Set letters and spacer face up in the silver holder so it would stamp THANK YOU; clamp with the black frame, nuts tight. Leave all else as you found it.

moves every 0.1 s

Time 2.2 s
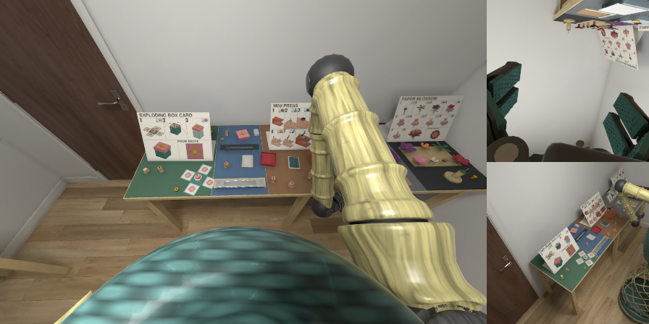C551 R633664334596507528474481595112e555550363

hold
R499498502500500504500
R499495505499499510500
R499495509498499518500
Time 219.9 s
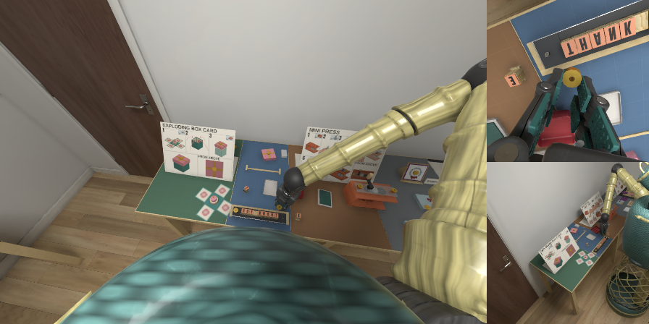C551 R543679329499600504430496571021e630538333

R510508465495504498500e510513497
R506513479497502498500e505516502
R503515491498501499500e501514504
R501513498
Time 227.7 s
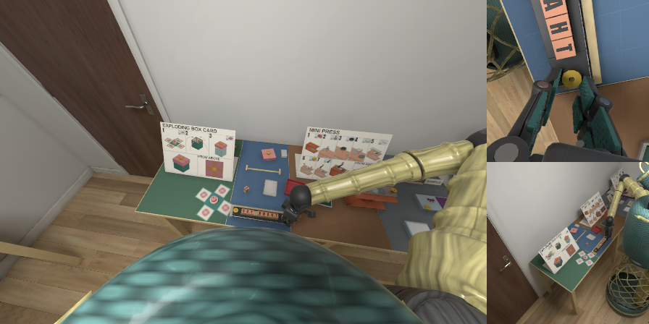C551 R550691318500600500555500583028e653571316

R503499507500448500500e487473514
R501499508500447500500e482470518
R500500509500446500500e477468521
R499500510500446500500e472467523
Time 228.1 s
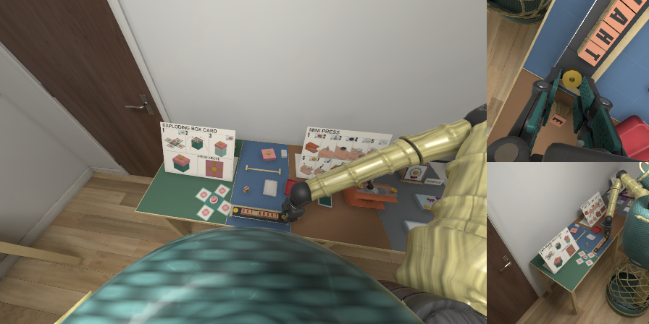C551 R550691321499600500478500598028e645559324

R497499508500451499500e471470523
R496499506500458499489e471474521
R498499502500484500500e488490508
R501500498500516500500
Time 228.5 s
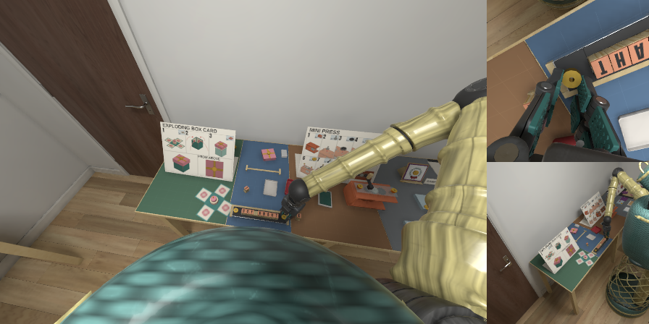C551 R550691323500600500442500581022e636549331

R504500494500539500500e527524481
R503500491500550500500e530532477
R501500490500554500494e529534476
R499500490500554500500e524533478
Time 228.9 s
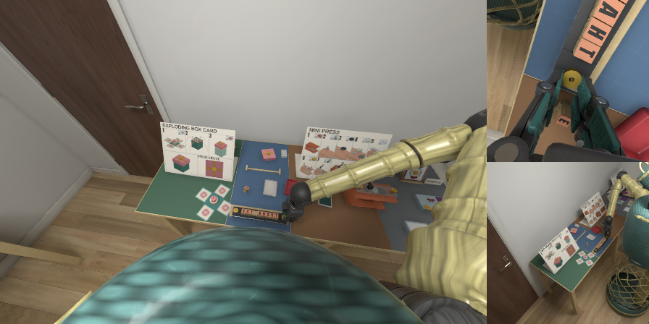C551 R550691320500600500512499599021e647561322

R497500491499553500500e519531481
R496500492500552501500
R495500493500548501500
R494500494500543501500
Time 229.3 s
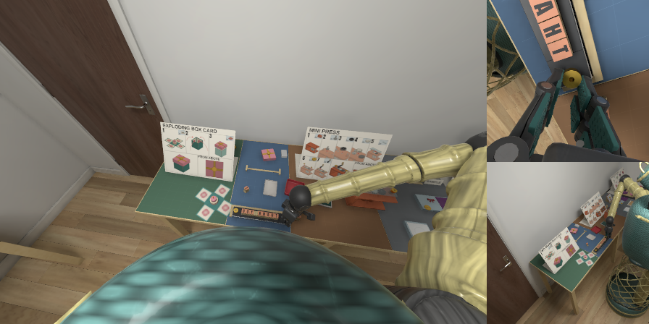C551 R549691317500600501577499564021e653573316

R495500496499529500500e506514494
R498500498499512500500
R499500500
hold
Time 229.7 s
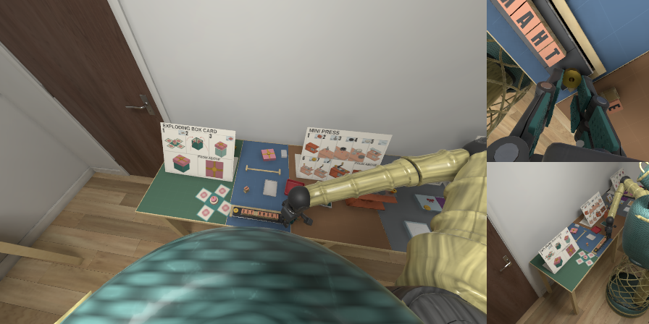C551 R548691316500600500587500549021e655578314

R499500500500500500510
R501500501500490500506
R503500502500474500500
R504499504500461500500e496482507
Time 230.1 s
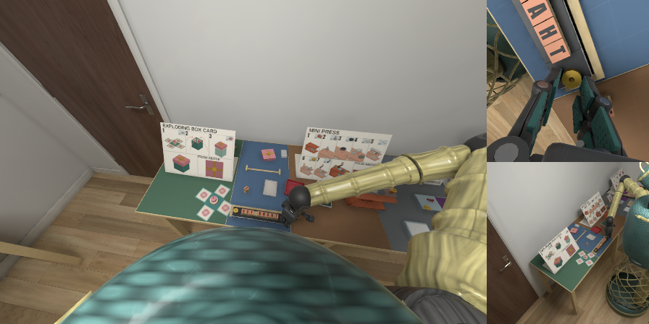C551 R549691317500600500572500570028e654575315

R504499506500453500500e492479509
R504500508500450500500e489473513
R502500509500448500500e483469518
R500499509500446500500e478469520
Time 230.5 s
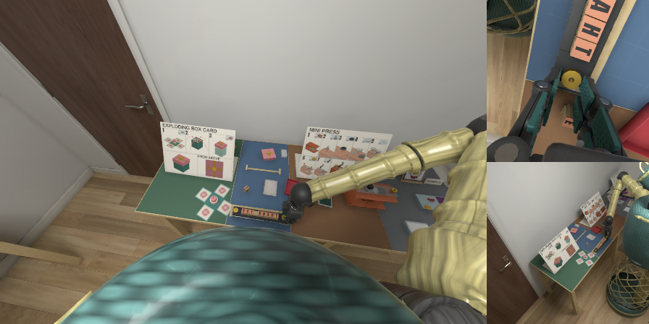C551 R550691320499600500503500600028e649564321

R499498509500446499500e474467523
R498500508500450499500e472470523
R496500506500456500500e471473521
R497499503500478500489e484486511
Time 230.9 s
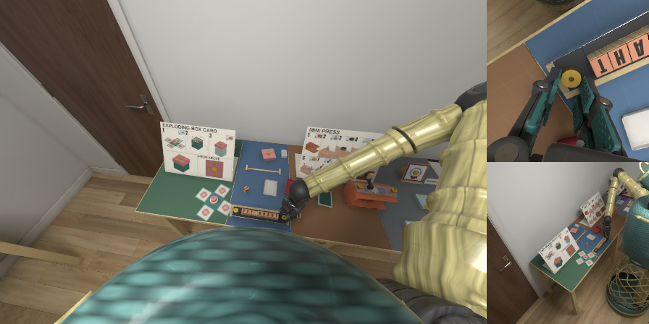C551 R549691323500600500438500579027e637550330

R501499499500510500500
R503500495500535500500
R503500492500548500500e529531478
R502500490499554500494e530534475
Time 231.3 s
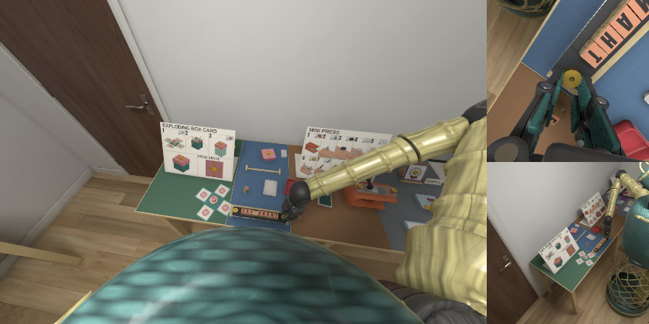C551 R550691321500600500488500599022e644557325

R500500490499555500500e524534477
R497500490500553500500e519532481
R496500492500552500500e515528485
R495500493500549500500e512524487
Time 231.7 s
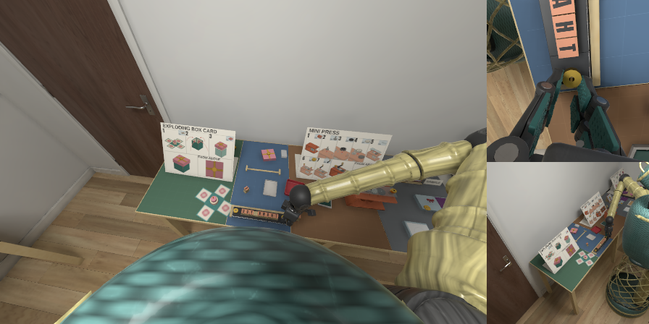C551 R549691317500600500563500578021e652572317

R494500494500544500500e508523490
R496500497500525501510e505513493
R500500500500493501506e500496500
R503500503500467500500
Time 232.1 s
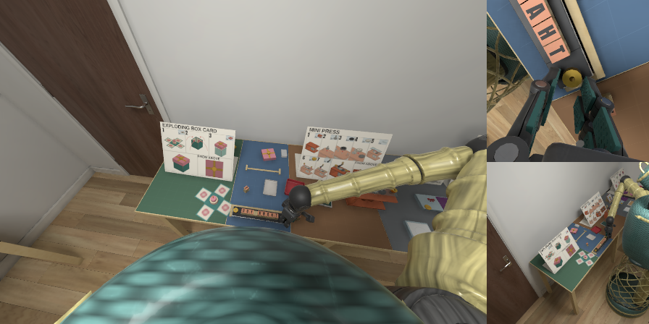C551 R549691317500600500574500567028e654576315

R504500506500455500500e491478510
R504499508500450500500e490475511
R503499508500447500500e485473515
R501500509500446500500e479470520
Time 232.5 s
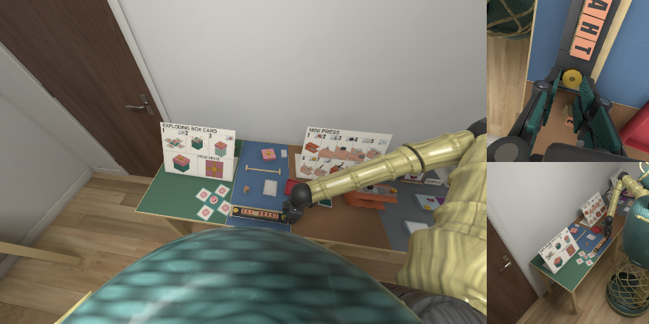C551 R550691320499600500507500600028e650565320

R498500509500446499500e475468524
R497499508500449499500e472468524
R496499506500455500500e470471522
R498499504500471500489e480481514
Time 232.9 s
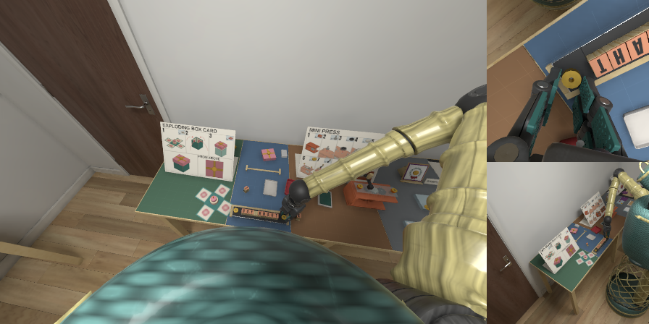C551 R550691323500600500440499580027e638552330

R501499500500503499500e504502498
R502500496500531500500e521520485
R503500492500547500500e529530478
R502500491499552500500e528531477
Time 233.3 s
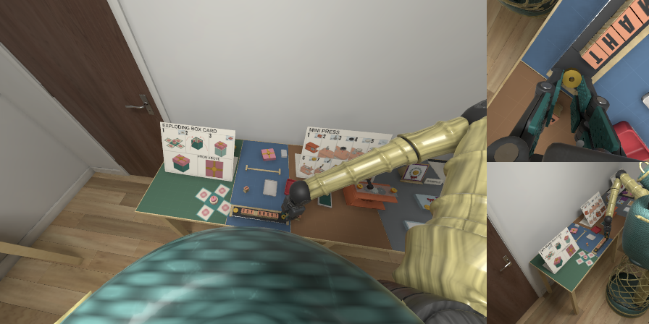C551 R550691321500600500484500599022e644558325

R500500490499554500494e526531477
R497500490500554500500e521531480
R496500491500553500500e515529484
R495500493500550500500
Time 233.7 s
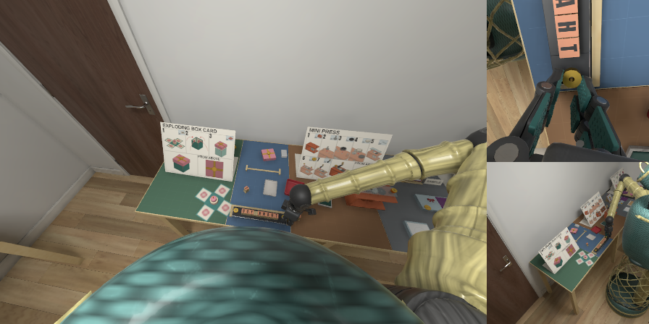C551 R549691317500600500560500580021e652571317

R494500494500545501500
R495500496500535501500e507518490
R496500498500519500500
R498500499
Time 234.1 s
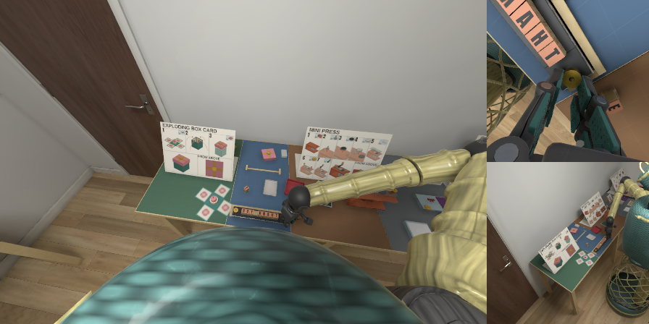C551 R548691316500600500588500548021e655578314

hold
hold
R501500501500484500510
R504500503500466500506
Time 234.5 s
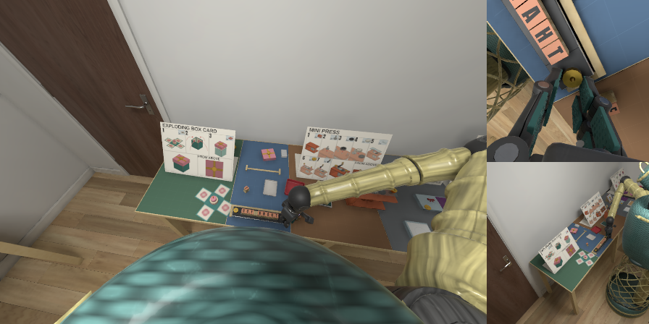C551 R548691317500600500578500562031e654577314

R504499506500456500500
R504499507500451500500e491477510
R503499508500448500500e489475512
R502500508500446500500e483472517
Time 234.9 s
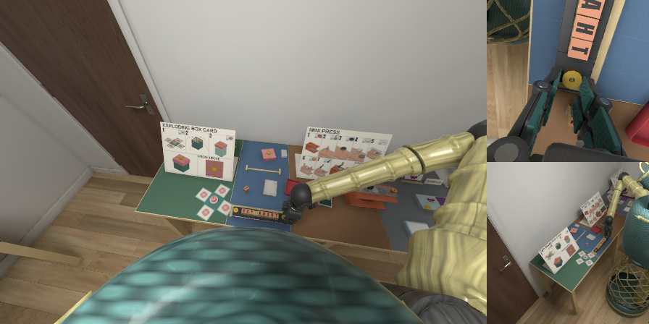C551 R550691320499600500515500599028e650566319

R500500509500446500500e477469521
R498499509500447499500e474469523
R496499508500452499500e472471523
R496499506500462500489e474475519
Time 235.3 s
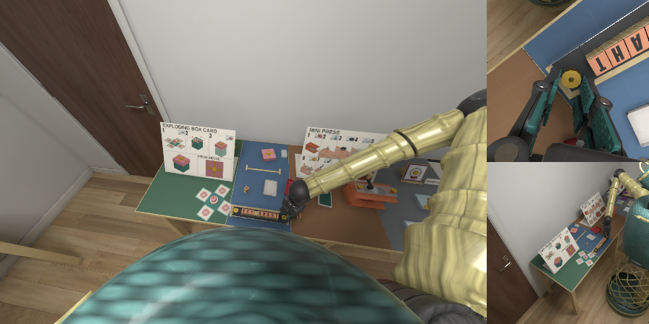C551 R550691323500600500443500582027e640553329

R499499501500490500500e493492505
R502499497500522500500
R503500493500542500500e527527480
R503500491500550500500e531531476
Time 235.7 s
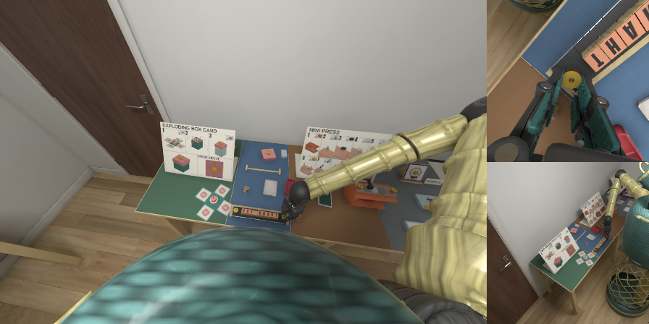C551 R550691322500600500476500597022e643556326

R501500490500553500494e527531477
R499500490499554500500e522531479
R497500490499554500500e518529482
R496500492500552500500
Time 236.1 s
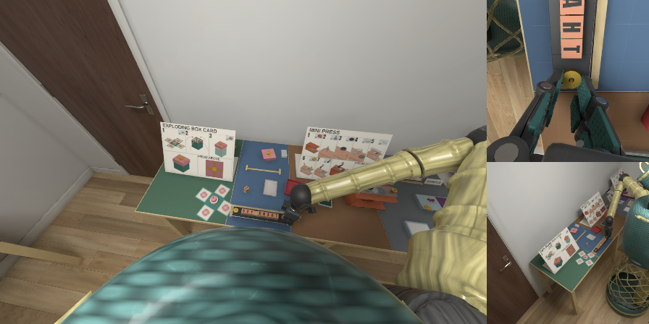C551 R550690318500600500553500585021e652569318

R495500493500547500500e510524488
R495500495499540500510e508521490
R498500498500513501506e504506495
R502500501500481501500
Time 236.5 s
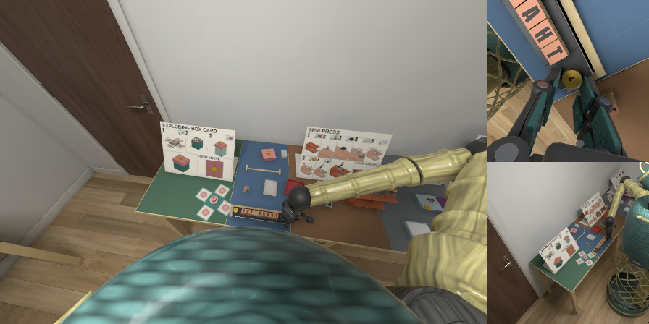C551 R548691316500600500580500560028e655577314

R504499505500460500500e495481508
R504500507500452500500e492477510
R503500507500449500500e488474514
R502499508500447500500e484471517
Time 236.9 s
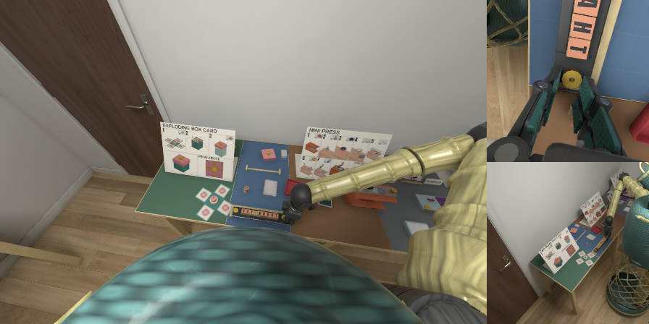C551 R550691319499600500519500598028e651568318

R500499509500446500500e478468521
R498499509500446499500e473469524
R497499508500451499500e472471523
R496500506500458500489e474474520
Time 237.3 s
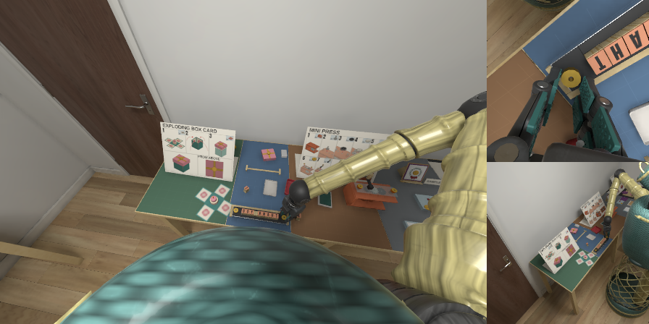C551 R550691323500600500446500584028e641554328

R498500502500484500500e489491508
R502499498500516500500
R503499494500539500500
R503500491500550500500e528532477
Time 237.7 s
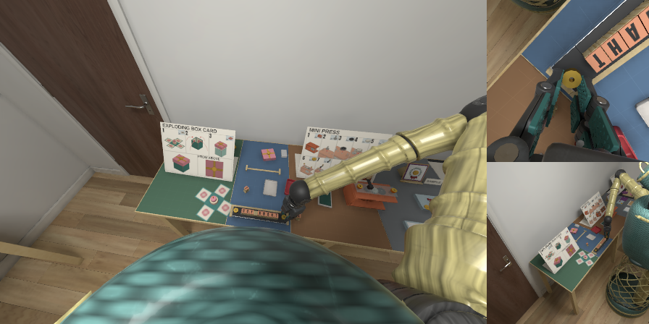C551 R550691322500600500472500596022e642556327

R501500490500553500494e529534475
R499500490500554500500e524531478
R497499491499553500500e517529482
R496499492499552500500
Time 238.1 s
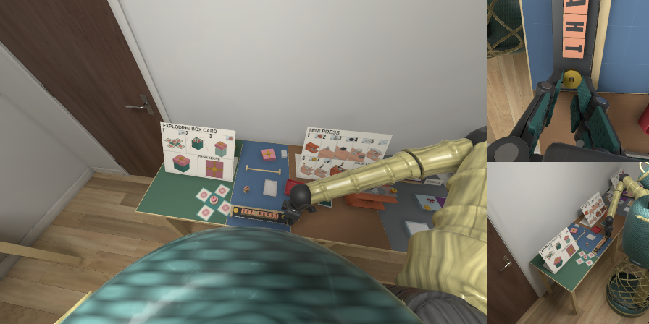C551 R550692318500600500550500587021e652571317

R495500493500548501500
R494500495500543501500
R495500496500529500500e505515494
R497500498500512500500
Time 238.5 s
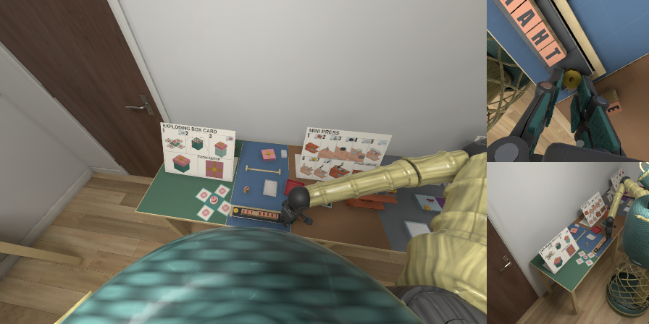C551 R548692316500600500587500549021e655579314

hold
hold
R502500501500484500510
R504500503500466500506
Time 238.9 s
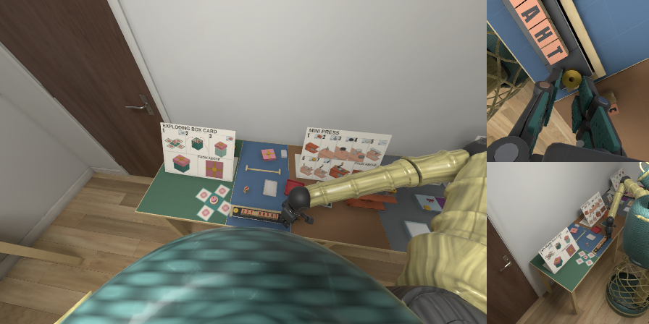C551 R549692316500600500578500562031e655578314

R504499505500456500500e495480508
R504499507500451500500
R503499508499448500500e487472515
R501499509499447500500e482472518
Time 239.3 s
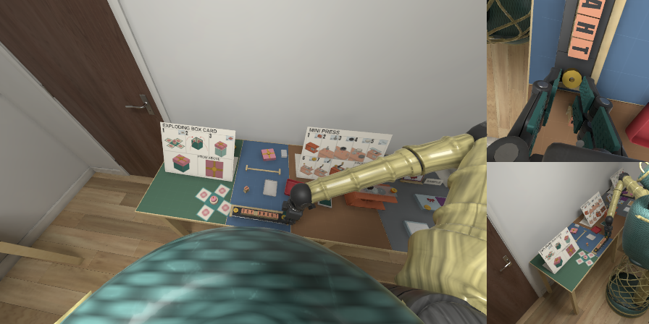C551 R550691320499600500515500599028e651567319

R500500510500447500500e479470520
R498500509501447500500e473470523
R497499507500452499500e473471523
R497499505500461499489
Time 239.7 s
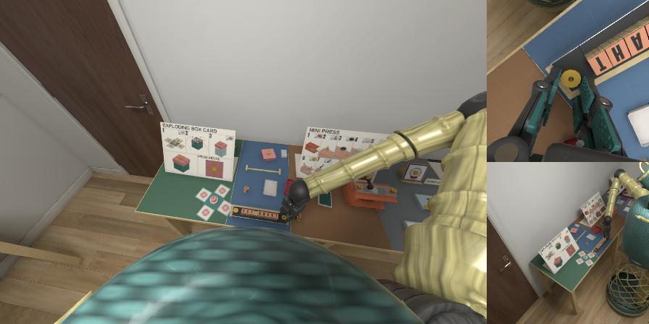C551 R550691323500600500443500583028e641555328

R499499501500490500500
R502500497500522500500
R504500493500542500500e526526480
R503500491500551500500e529532476
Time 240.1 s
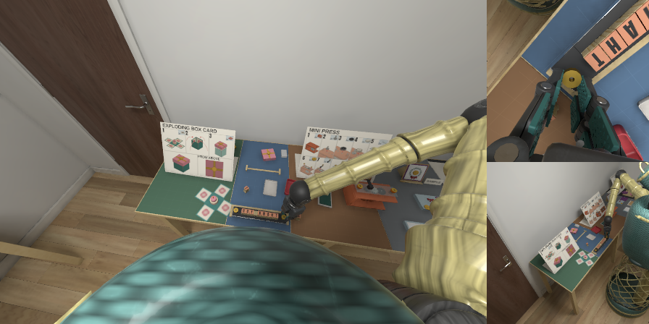C551 R550691322500600500475500597022e643557326

R500500490500554500494e526533477
R498500490499554500500e522531479
R497500491499553500500e516528483
R496500492500552500500
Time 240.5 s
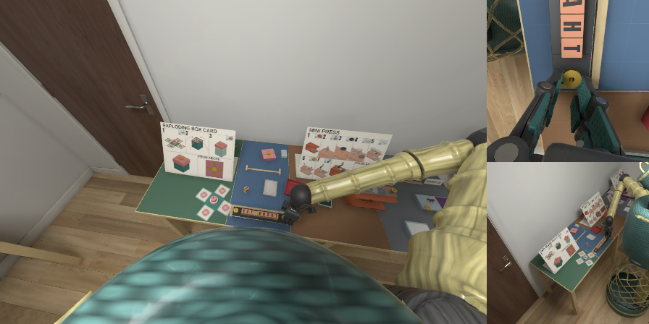C551 R550691318500600500553500585021e653571317

R495500494500547500500
R494500495500540501510e507520490
R497500498500513501506e503509495
R502500501500481500500
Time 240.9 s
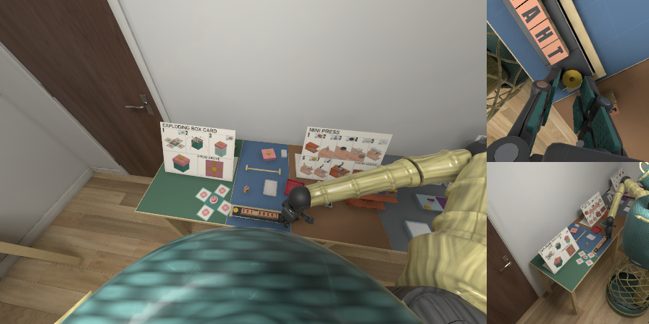C551 R548691316500600501580500560028e655577314

R504500505499460500500e495480508
R504499507499451500500
R503500507500449500500e489473514
R502500509500447500500e485474516
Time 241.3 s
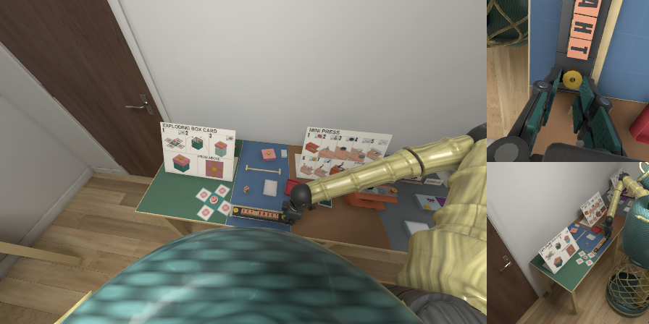C551 R550691319500600500519500598028e651568318

R500499510500446500500e481471519
R498499509500446500500e474469523
R497499507500451500500e471470523
R496499506500459499489e474474521
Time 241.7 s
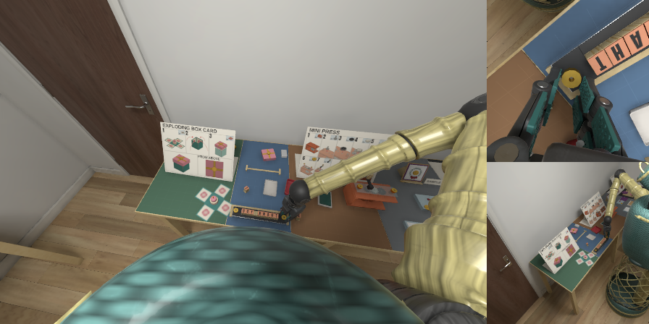C551 R550691323500600500446500584028e642555327

R498499502500484499500
R501500498500516500500
R504500493500539501500e526524479
R503500491500550500500e530531476
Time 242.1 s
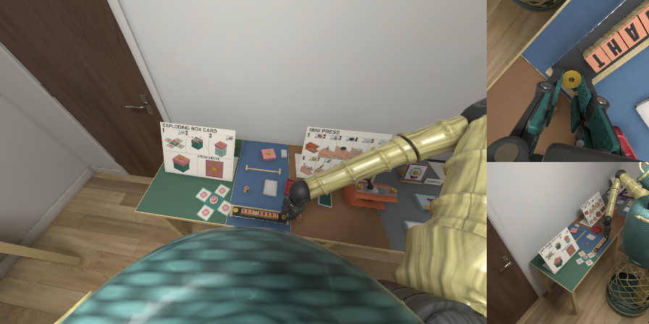C551 R550691322500600500472500596022e643557326

R501500490500554500494e526532477
R499500491500554500500e521531479
R497500491499553500500e517529482
R496500492499552500500
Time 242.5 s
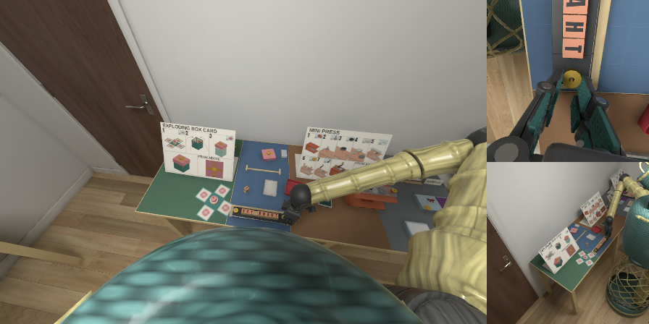C551 R550691318500600500550500587021e652571317

R495500493500548500500
R494500494500543500500e507523490
R495500496500530501500e506517491
R498500498500513501500
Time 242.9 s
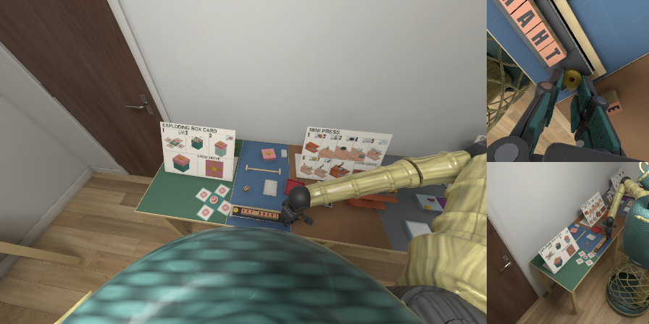C551 R548691316500600500587500549021e655579313

hold
hold
R502500501500483500510
R504500503500466500506
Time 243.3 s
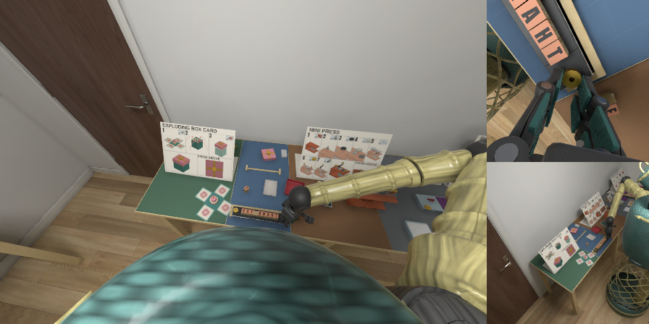C551 R549691316500600500578500562027e655578313

R504500505500456500500e493480509
R504500507500451500500
R503499508500448499500e487475515
R502499509500446499500e483473518
